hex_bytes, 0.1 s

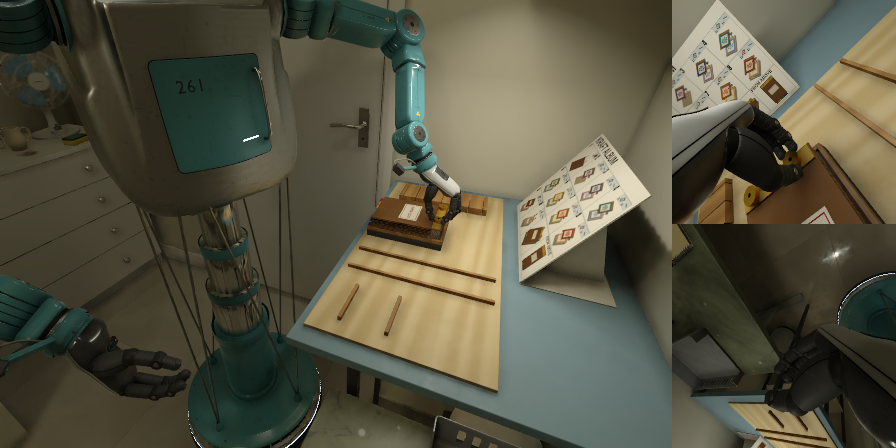R -230 424 294, 100 2 -4, -2 100 4, 24, tips 15 27 124, 21 67 125, 5 66 125. L 271 450 768, 0 100 1, -91 0 42, 16, tips 16 -29 124, 25 -60 125, 6 -60 124. Base. Camera 540, 0 52 85, 100 1 0

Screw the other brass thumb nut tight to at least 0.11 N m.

800800800800800800BE6800800800800800800800800800800800800819809A35FB9800800800800800800800800800800800800
